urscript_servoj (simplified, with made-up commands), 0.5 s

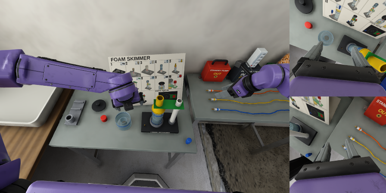R joints 132 79 43 108 87 65 -39, 526 -345 204, 35 31 -88, 68 -73 2, 48. L joints 122 35 61 126 67 78 83, 433 87 205, 30 0 -96, 29 -95 9, 91. Torso joints 762. Base. Head 3 53. Camera 124 4 689, 59 3 -80, 5 -100 0
right: servoj([2.3050, 1.3774, 0.7421, 1.8857, 1.5124, 1.1284, -0.6776])
right: rq_move(125)
left: servoj([2.1376, 0.6132, 1.0597, 2.1911, 1.1611, 1.3637, 1.4451])
left: rq_move(7)
set_torso([0.762])
set_base([0.000, 0.000, 0.0000])
set_head([0.0522, 0.9330])

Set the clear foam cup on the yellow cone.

right: servoj([2.3054, 1.3770, 0.7420, 1.8867, 1.5110, 1.1286, -0.6758])
left: servoj([2.1407, 0.7591, 0.8730, 2.3484, 0.9465, 1.1740, 1.1986])
